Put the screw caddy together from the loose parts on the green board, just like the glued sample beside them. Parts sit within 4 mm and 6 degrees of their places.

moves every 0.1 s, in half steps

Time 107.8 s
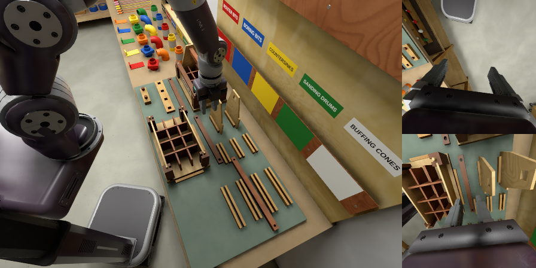C556 R509622363499600499593501538032e475508340 L348592400500600500401500513094e339487351

R549456564
R537474550
R527490537
R514502519
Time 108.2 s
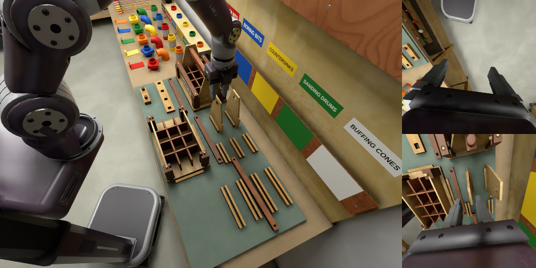C556 R517618373499600499593501538032e477511344 L348592400500600500401500513094e339487351

R504508507
R498506501
hold
hold
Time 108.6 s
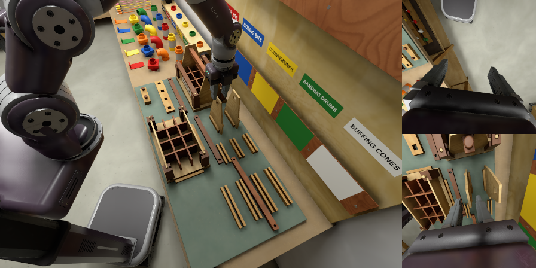C556 R517619374499600500593501538032e478512345 L348592400500600500401500513094e339487351

hold
hold
R498510497
R498524497
R497534499
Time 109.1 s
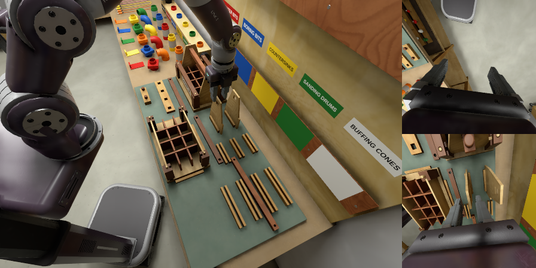C556 R517622374499600500593501538032e479514346 L348592400500600500401500513094e339487351

R497538499
R497528499
R498512497499500498468
hold
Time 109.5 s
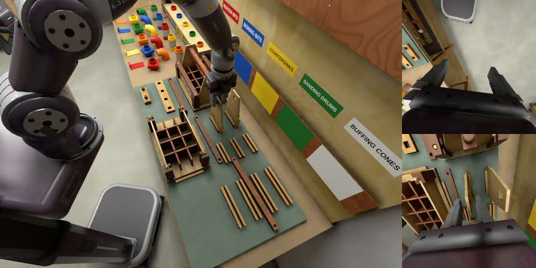C556 R517628374499600499593501538031e481518347 L348592400500600500401500513094e339487351

hold
R497498499
R497494499
R499476498
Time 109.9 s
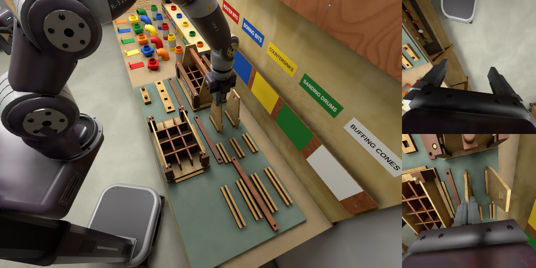C556 R517628374500600499593501538005e480518347 L348592400500600500401500513094e339487351

R497454499502498499500
R491434496500494500500
R482422497500486500500
R463426497500470500500
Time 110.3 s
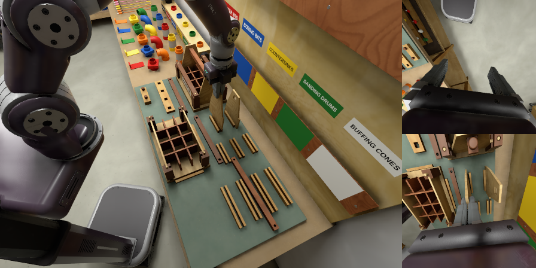C556 R516616374500600500591500543005e475509344 L348592400500600500401500513094e339487351

R444436497500452500500
R429436494498440501500
R421434494499432503500
R421446494499430503500
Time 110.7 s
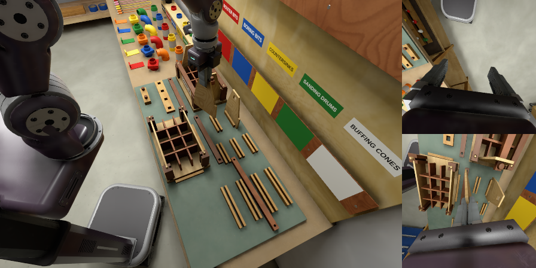C556 R502602373501600500566500575005e463497340 L348592400500600500401500513094e339487351

R423462493499432503500
R419476493498428501500
R411484493498422501500
R410488494499420503500
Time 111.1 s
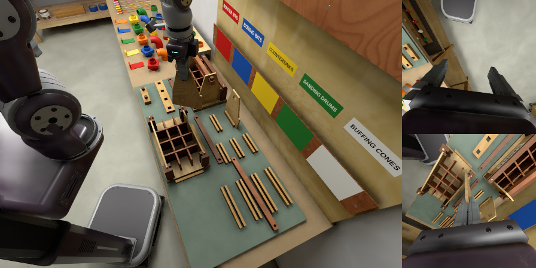C556 R486596372501600500518500598005e451491335 L348592400500600500401500513094e339487351

R411490493499424503500
R426496494501434502500
R440504494501446502500
R460522496499464503500
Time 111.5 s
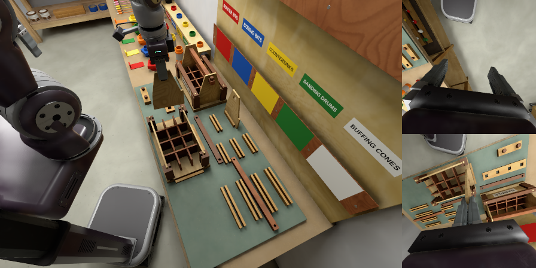C556 R470596371500600500470500595005e443488332 L348592400500600500401500513094e339487351

R477538497498480501500
R490536499500492500500
R496522498
R498510497
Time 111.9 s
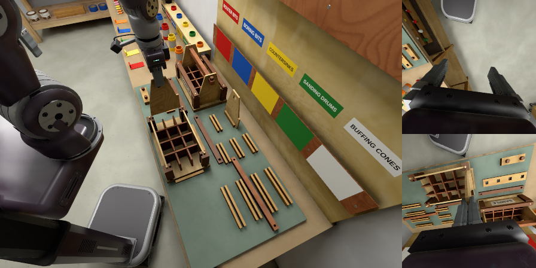C556 R467603371500600500461500592005e444490336 L348592400500600500401500513094e339487351

R498504497
hold
hold
hold
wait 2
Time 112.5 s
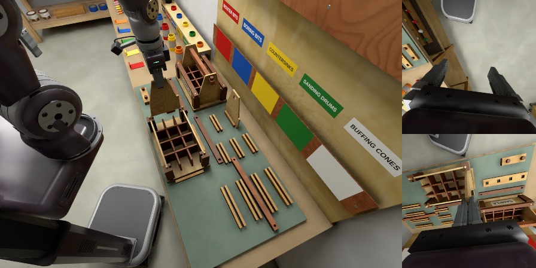C556 R467603371500600500462500592005e445490336 L348592400500600500401500513094e339487351

R499506498
R498512497
R498512497
R499508498
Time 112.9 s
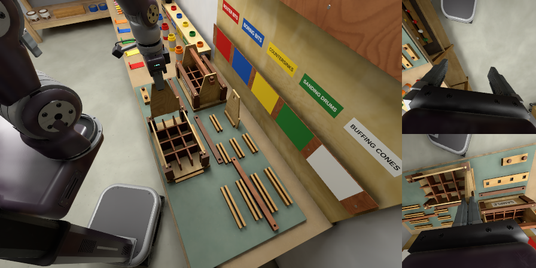C556 R467606371500600500462500592005e445491337 L348592400500600500401500513094e339487351

R499508498
R499508498
R499504498
hold
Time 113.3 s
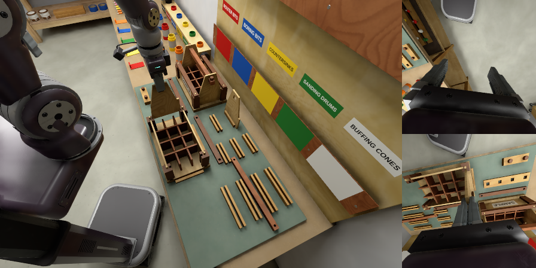C556 R467607371500600500462500592005e446492339 L348592400500600500401500513094e339487351

hold
R499504498
R499510498
R499514498
R499518498
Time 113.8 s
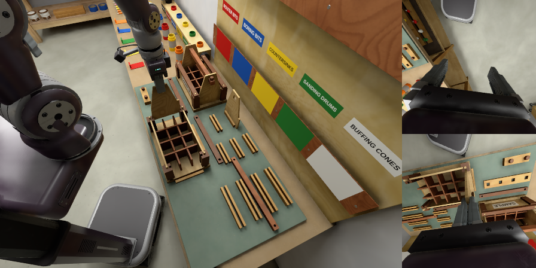C556 R467610371500600500462500592005e447493340 L348592400500600500401500513094e339487351

R499530498
R499542498
R499548498
R499548498
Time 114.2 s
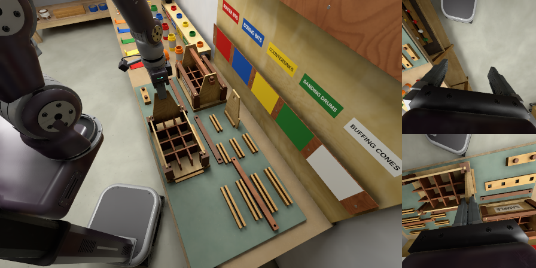C556 R467618371500600499462500592005e451498346 L348592400500600500401500513094e339487351

R499536498
R498520497
R498508497
hold
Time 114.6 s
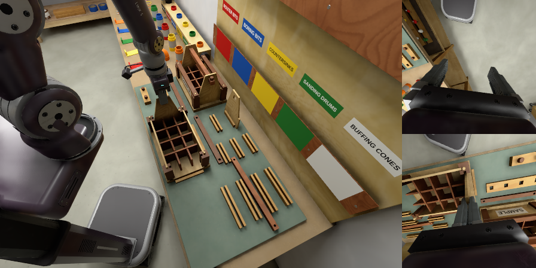C556 R467624371500600500461500592005e453502349 L348592400500600500401500513094e339487351

hold
hold
R499502498500500500517
hold
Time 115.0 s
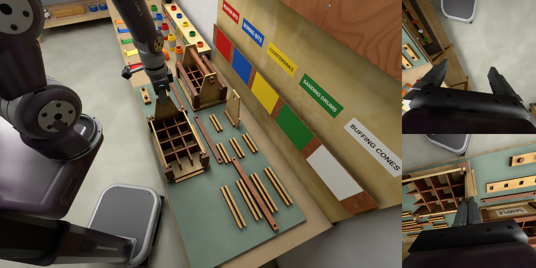C556 R467624371500600500461500592020e453502349 L348592400500600500401500513094e339487351

hold
hold
R503488501500502500500
R509474504500508500500
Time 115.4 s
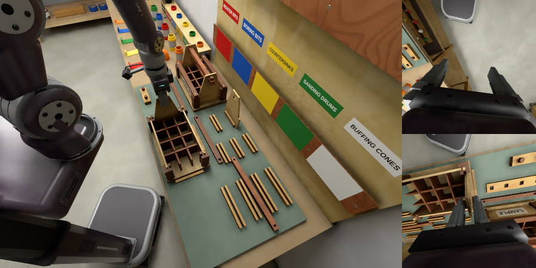C556 R467623371500600500462500592022e453502349 L348592400500600500401500513094e339487351

R527472509500520500500
R548480517500534500500
R569488526500548500503
R588492528500560500500
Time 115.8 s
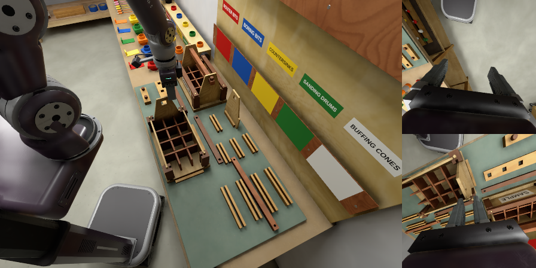C556 R477619375500600500485500599026e456501348 L348592400500600500401500513094e339487351

R598492527500566500500
R601492523501568497500
R602492517501570497504
R603490512501570497500
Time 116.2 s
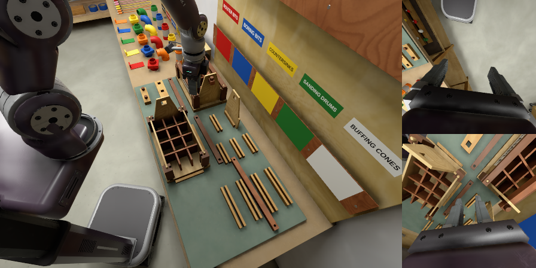C556 R498618381499600499534501594029e467507349 L348592400500600500401500513094e339487351

R606490508501570497500
R605492504502570499500
R600492500500568500504
R593492495499562498500
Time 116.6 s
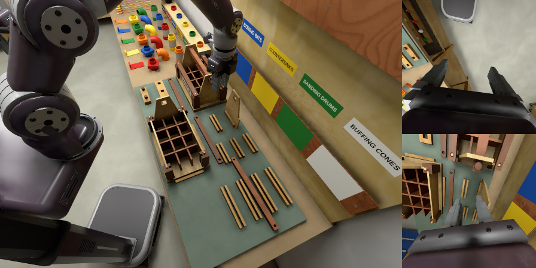C556 R521616382498600500576502565033e479516349 L348592400500600500401500513094e339487351

R577498493501550497500
R559508492501538497500
R535512495501524497500
R514514496
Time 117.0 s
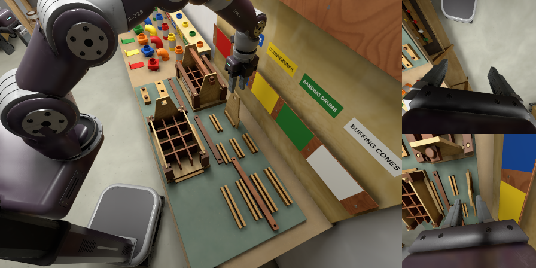C556 R534618381499600499592501539033e486524348 L348592400500600500401500513094e339487351

R502508499501502497500
hold
R497498499
R499498498500500500500
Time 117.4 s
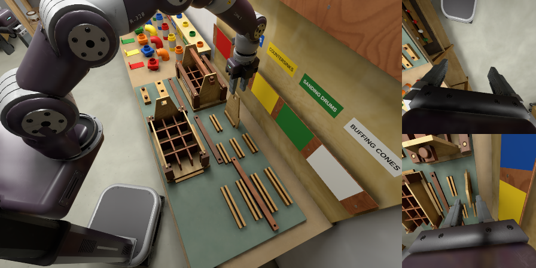C556 R535619381500600500592500538033e486524349 L348592400500600500401500513094e339487351

hold
hold
hold
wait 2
R496496498
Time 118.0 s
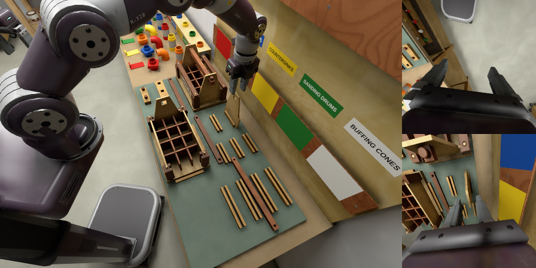C556 R535619381500600500592501538033e486525349 L348592400500600500401500513094e339487351

hold
hold
hold
R496510498
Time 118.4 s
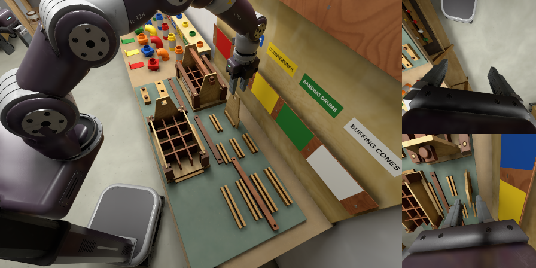C556 R535619381500600500592501538033e486524349 L348592400500600500401500513094e339487351

R496522498
R496534498
R496536498
R496526498
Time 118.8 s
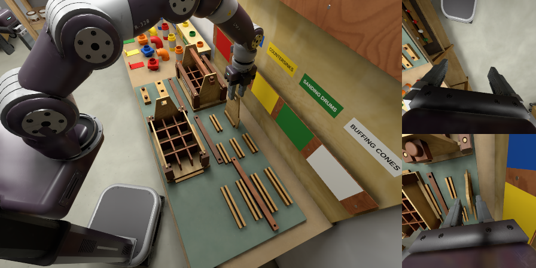C556 R534627381499600499592501538033e487528349 L348592400500600500401500513094e339487351

R499512498500500500467
hold
hold
hold
R497494499
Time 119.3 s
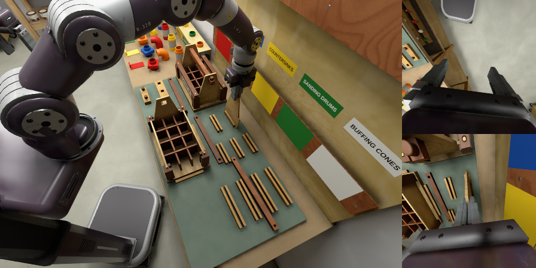C556 R535628381499600499592501538005e488530350 L348592400500600500401500513094e339487351

R497474499
R496452498
R492434491500496500500
R483430480500488500500
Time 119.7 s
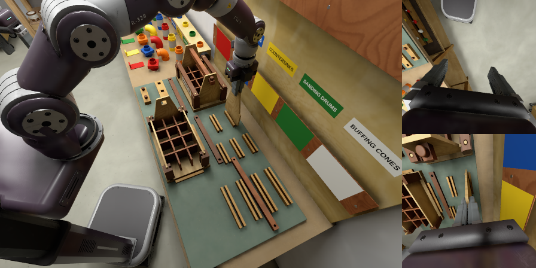C556 R534620380499600499592501539005e486524348 L348592400500600500401500513094e339487351

R470442462500474500500
R458458443500460500500
R446464427500448500500
R438464418498442501500
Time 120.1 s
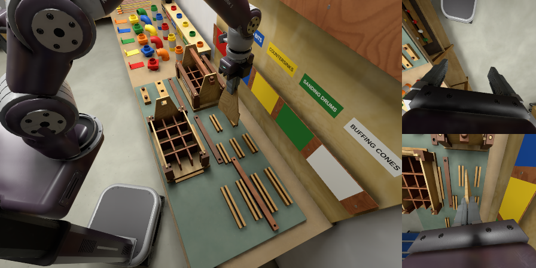C556 R526610370500600500578499563005e479510341 L348592400500600500401500513094e339487351

R433462414498438501500
R434462411498436501500
R434464411498436501500
R432466412498438501500
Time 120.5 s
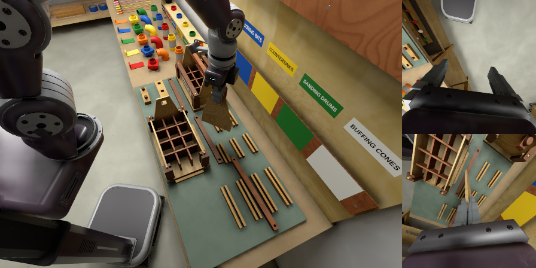C556 R513602352501600501541499591005e467497329 L348592400500600500401500513094e339487351

R432472412497436502500
R431476411497436502500
R433478410498436501500
R436480415498438501500
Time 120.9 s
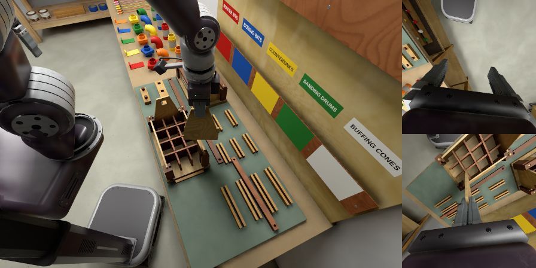C556 R499597333500600501496499600005e454488318 L348592400500600500401500513094e339487351

R442486425497446502500
R455496441497458502500
R471518459498470501500
R484536477498482501500e521506499
